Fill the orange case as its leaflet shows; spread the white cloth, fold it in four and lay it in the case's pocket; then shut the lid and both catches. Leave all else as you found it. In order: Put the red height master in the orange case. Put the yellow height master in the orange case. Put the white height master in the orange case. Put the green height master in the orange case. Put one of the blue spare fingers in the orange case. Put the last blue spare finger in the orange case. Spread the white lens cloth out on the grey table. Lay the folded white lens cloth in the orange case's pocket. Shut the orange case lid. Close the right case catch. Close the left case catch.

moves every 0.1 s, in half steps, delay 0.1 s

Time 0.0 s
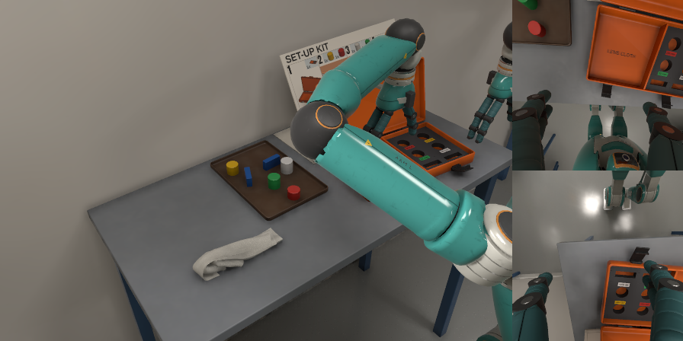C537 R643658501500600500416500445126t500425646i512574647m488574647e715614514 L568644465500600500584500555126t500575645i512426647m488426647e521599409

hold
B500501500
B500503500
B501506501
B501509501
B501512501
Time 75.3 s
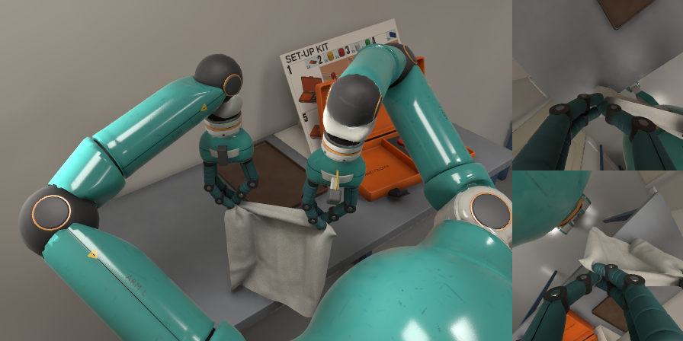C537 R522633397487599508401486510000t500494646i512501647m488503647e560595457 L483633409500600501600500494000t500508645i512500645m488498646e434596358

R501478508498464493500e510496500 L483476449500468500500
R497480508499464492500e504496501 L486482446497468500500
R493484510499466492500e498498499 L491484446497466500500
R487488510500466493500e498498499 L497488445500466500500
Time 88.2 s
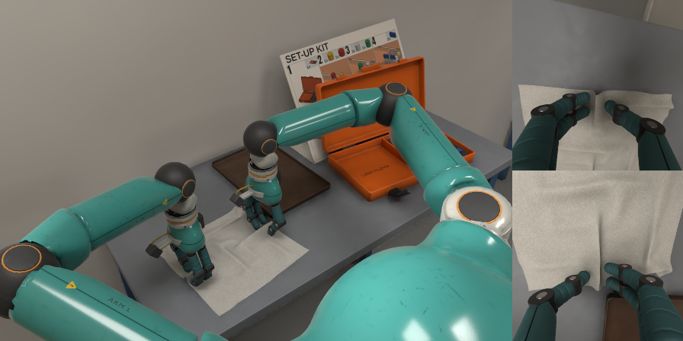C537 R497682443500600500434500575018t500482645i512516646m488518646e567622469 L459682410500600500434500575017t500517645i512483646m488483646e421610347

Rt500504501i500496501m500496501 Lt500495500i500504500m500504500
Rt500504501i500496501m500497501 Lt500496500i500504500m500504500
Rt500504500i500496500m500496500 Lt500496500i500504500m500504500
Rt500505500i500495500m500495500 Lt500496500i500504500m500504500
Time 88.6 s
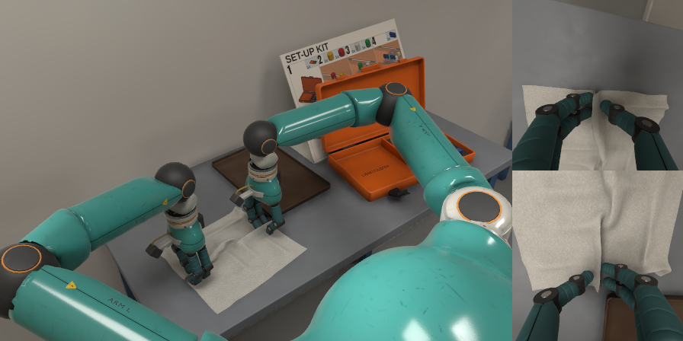C537 R497682443500600500434500575009t500486645i512512647m488514646e567622469 L459682410500600500434500575007t500512645i512487646m488488646e421610347

Rt500505500i500495500m500495500 Lt500496501i500504501m500504501
Ri500495500m500496500 Lt500496501i500504501m500504501
Rt500504500i500495500m500496500 Lt500496500i500504500m500504500
Rt500504500i500495500m500496500 Lt500495500i500505500m500506500
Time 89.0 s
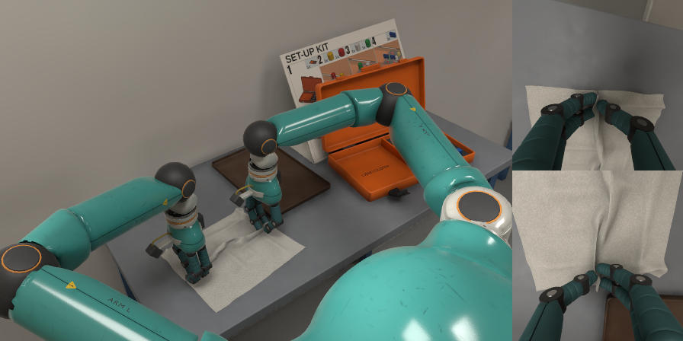C537 R497682443500600500434500575000t500492645i512506646m488508646e567622469 L459682410500600500434500575000t500507646i512492647m488492647e421610347

Rt500504500i500495500m500496500 Lt500499500i500506500
Rt500499500i500499500m500495500 Lm500507499
Rm500494499 Lt500496498i500503498m500504498
Rt500502499i500497499m500498499 Lt500484493i500510495m500511495
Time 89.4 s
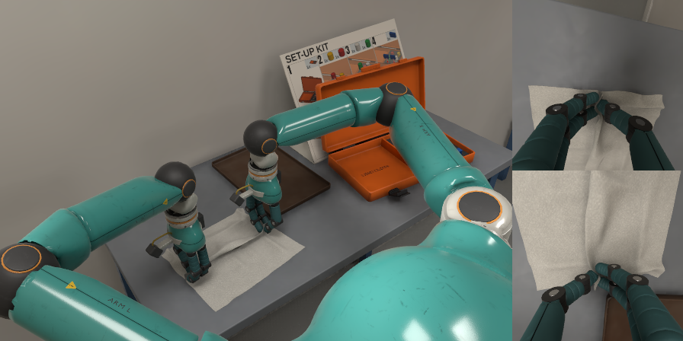C537 R497682443500600500434499575000t500492646i512505647m488505647e567622469 L459682410500600500434500575000t500508647i512494648m488495648e421610347

Rt500514494i500489495m500492496 Lt500474485i500519490m500519489
Rt500524487i500481490m500484491 Lt500468479i500525486m500525485
R500504500t500531481i500476486m500477487 L498502499
R498482503 L495480504e506486499
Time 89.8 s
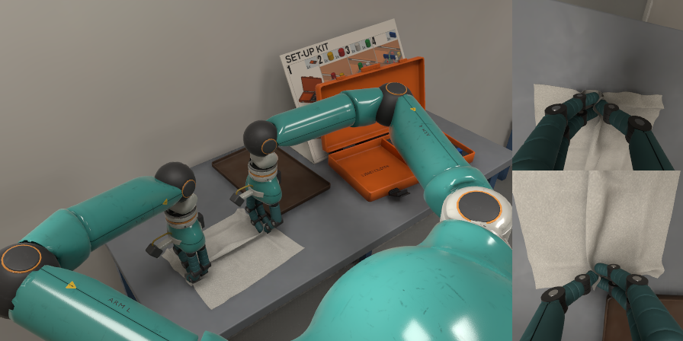C537 R497682443500600500434500575000t500493645i512504647m488505647e567622469 L459682410500600500434500575000t500506646i512494647m488495647e421610347

R495456506 L491456511
R492440507t500529481 L490440513
R491440508 L489438514
R489440511500504500500 L484438521500504500500
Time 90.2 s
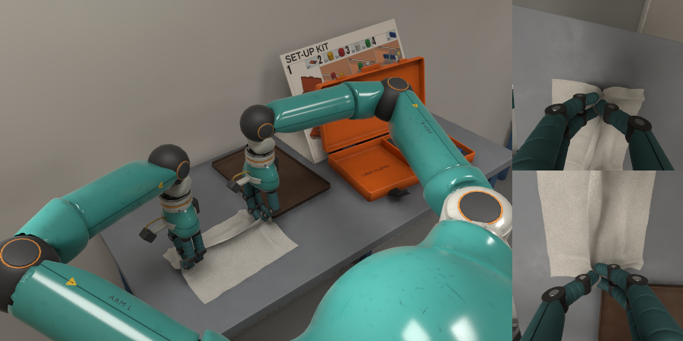C537 R495672444500600500434500575000t500493645i512504647m488505646e566619468 L457672412500600500434500575000t500505646i512494647m488495647e422606346

R485436513500508500500 L479436527500510500500
R483436515500512500500 L477434530500512500500
R482436517500512500500e488468486 L475434529500512500500
R481434518500512500500e483464482 L474436531500512500500e519478517
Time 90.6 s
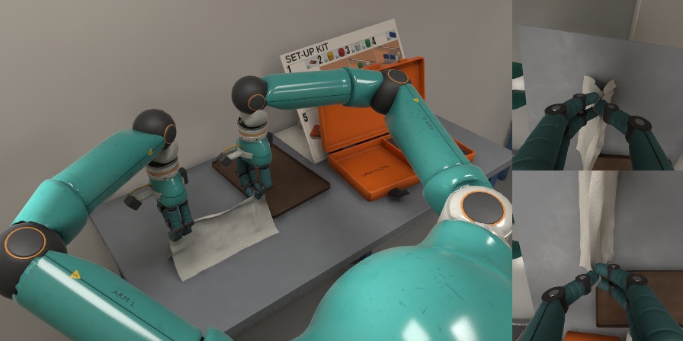C537 R492656448500600500440500580000t500493645i512504647m488505646e563611465 L452656419500600500440500580000t500505646i512494647m488495647e425602349

R482440517500510500500 L477440530500510500500
R490464510500506500500 L487464517
L495490506
hold
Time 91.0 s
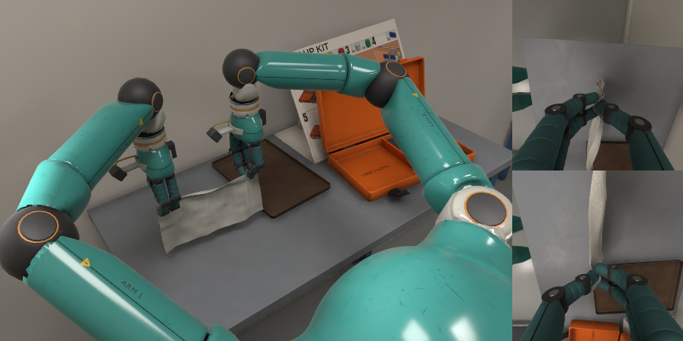C537 R489648450500600499444500583000t500493645i512504647m488505646e561607463 L449648423500600500444501583000t500505646i512494647m488495647e428599352

hold
R500500500
hold
hold
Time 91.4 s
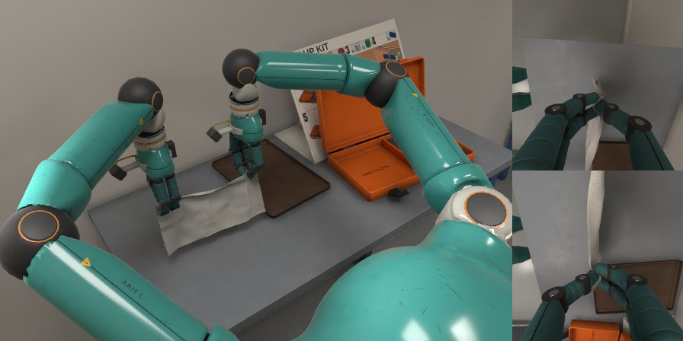C537 R489648450500600500444500583000t500493645i512504647m488505646e561607463 L449648424500600500444500583000t500505646i512494647m488495647e428599352

L500500500500502500500
hold
hold
hold
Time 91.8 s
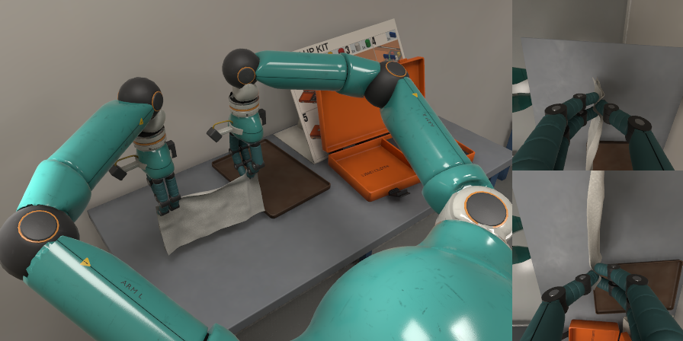C537 R489648450500600500444500583000t500493645i512504647m488505646e561607463 L448648423500600500445500583000t500505646i512494647m488495647e428599352

hold
hold
hold
hold
